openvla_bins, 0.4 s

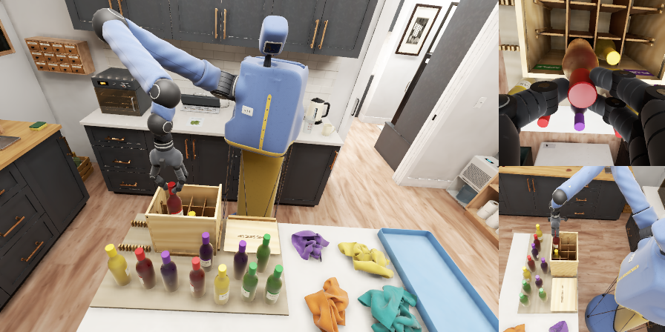R -301 78 876, -7 81 59, 100 5 4, 16, tips 0 -23 175, 15 17 178, -15 14 178. Base. Camera 1016, 9 -80 -59

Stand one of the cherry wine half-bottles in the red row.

127 142 139 128 128 128 2 128 128 128 128 128 128 128 128 128 128 128 128
